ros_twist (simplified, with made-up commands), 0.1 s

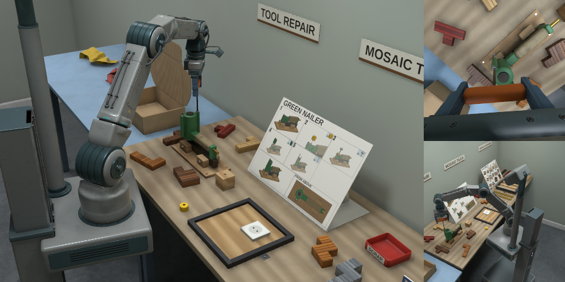R 466 444 260, 1 -1 -100, -40 -92 0, 83. Base. Camera -5 -1241 980, 26 84 -48, 95 -30 0

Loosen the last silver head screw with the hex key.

twist: {linear: {x: 0.000, y: 0.000, z: 0.000}, angular: {x: -0.03, y: 0.00, z: 2.04}}
gripper: {position: 0.073}
cmd_vel: {linear: {x: 0.000, y: 0.000}, angular: {z: 0.00}}
